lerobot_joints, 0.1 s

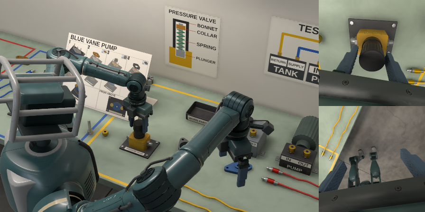R joints 137 27 -122 69 -49 99 -146, 504 -202 403, 0 0 -100, 0 -100 0, 110. L joints 113 77 -122 112 91 -79 69, 388 383 105, 0 0 -100, 58 -81 0, 54. Torso joints 422. Base. Camera 48 -1073 1363, 22 76 -61, 96 -29 -1
{"right_j1.pos": 137.5, "right_j2.pos": 26.6, "right_j3.pos": -122.2, "right_j4.pos": 69.2, "right_j5.pos": -49.2, "right_j6.pos": 99.1, "right_j7.pos": -146.4, "right_grip.pos": 100, "left_j1.pos": 113.0, "left_j2.pos": 77.5, "left_j3.pos": -122.5, "left_j4.pos": 112.2, "left_j5.pos": 90.9, "left_j6.pos": -79.0, "left_j7.pos": 68.6, "left_grip.pos": 49, "t1.pos": 422.4, "forward.pos": 0.0, "left.pos": 0.0, "turn_left.pos": 0.0}

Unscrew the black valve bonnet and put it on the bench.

{"right_j1.pos": 137.4, "right_j2.pos": 26.6, "right_j3.pos": -122.3, "right_j4.pos": 69.3, "right_j5.pos": -49.2, "right_j6.pos": 98.9, "right_j7.pos": -146.3, "right_grip.pos": 100, "left_j1.pos": 111.9, "left_j2.pos": 77.5, "left_j3.pos": -121.5, "left_j4.pos": 112.2, "left_j5.pos": 90.7, "left_j6.pos": -79.1, "left_j7.pos": 37.7, "left_grip.pos": 49, "t1.pos": 423.4, "forward.pos": -0.2, "left.pos": 0.1, "turn_left.pos": 0.0}
